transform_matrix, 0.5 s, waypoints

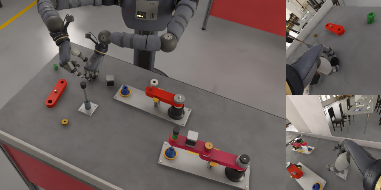R 650 -227 262, 13 75 -64, 98 -17 0, 40, tips 15 9 124, 15 84 126, 6 44 75, -10 40 66, -21 39 60. L 455 -255 18, 0 0 -100, -87 50 0, 29, tips 15 -24 124, 24 -68 125, 6 -68 125, -10 -40 63, -21 -39 57. Base. Camera 1448 40 1077, -64 -1 -77, -8 100 5
right matrix: 0.110 0.985 0.134 0.650 0.633 -0.173 0.754 -0.227 0.766 0.002 -0.642 0.262; gripper: 0.040; thumb: 0.015 0.009 0.124; index: 0.015 0.084 0.126; middle: 0.006 0.044 0.075; ring: -0.010 0.040 0.066; little: -0.021 0.039 0.060
left matrix: -0.502 -0.865 0.000 0.455 -0.865 0.502 -0.001 -0.255 0.001 0.000 -1.000 0.018; gripper: 0.029; thumb: 0.015 -0.024 0.124; index: 0.024 -0.068 0.125; middle: 0.006 -0.068 0.125; ring: -0.010 -0.040 0.063; little: -0.021 -0.039 0.057
base: 0.000 0.000 0.000

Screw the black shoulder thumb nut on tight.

right matrix: 0.110 0.985 0.134 0.650 0.633 -0.173 0.754 -0.227 0.766 0.002 -0.643 0.262; thumb: 0.015 0.010 0.124; middle: 0.006 0.044 0.074; little: -0.021 0.040 0.060
left matrix: -0.425 -0.905 0.001 0.460 -0.905 0.425 0.003 -0.242 -0.003 0.000 -1.000 0.069; gripper: 0.014; thumb: 0.017 -0.041 0.120; index: 0.023 -0.059 0.123; middle: 0.006 -0.059 0.122; ring: -0.010 -0.040 0.059; little: -0.021 -0.040 0.053
